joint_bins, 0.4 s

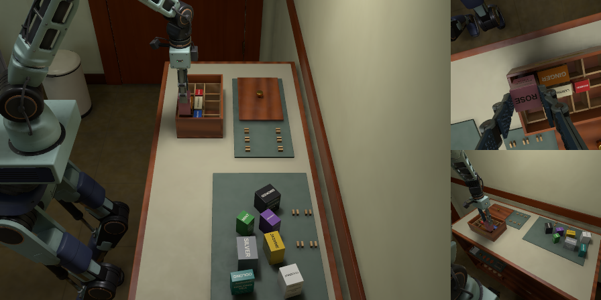R joints -18 29 21 107 -14 46 46, 414 267 175, 0 0 -100, 0 100 0, 43. Torso joints 370. Base. Camera 528 -906 1077, 1 71 -71, 100 -1 1

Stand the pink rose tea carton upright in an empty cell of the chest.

124 140 123 131 123 114 132 58 128 128 128 128
